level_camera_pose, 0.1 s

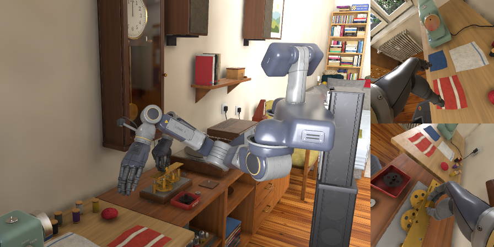R -87 582 1488, 6 99 9, -52 10 -85, 15, tips 14 31 124, 24 61 125, 6 61 125, -10 42 56, -22 42 51. L -179 461 1046, -7 99 14, 32 -11 94, 96, tips 15 12 123, 21 -106 124, 4 -106 125, -13 -107 122, -28 -104 102. Base. Camera 709, 0 24 97, 100 -2 0
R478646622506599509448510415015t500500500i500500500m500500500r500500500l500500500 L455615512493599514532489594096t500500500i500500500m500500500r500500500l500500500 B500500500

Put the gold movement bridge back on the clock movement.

R478646622506599509448511415001t502517495i499492498m500493497
